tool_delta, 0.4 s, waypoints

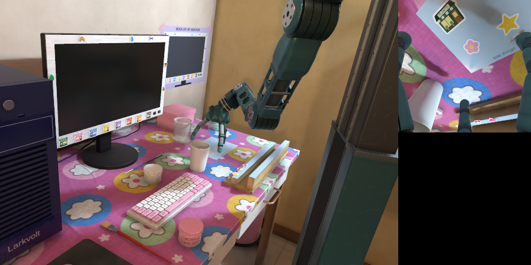R 109 491 1171, -12 99 -12, 97 9 -21, 148, tips 0 -84 152, 72 41 153, -73 42 153. Base. Camera 548, 4 36 93, 99 -11 0

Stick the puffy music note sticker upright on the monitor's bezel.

R500507518496505500500t500500500i500500499m500500500 B500500500
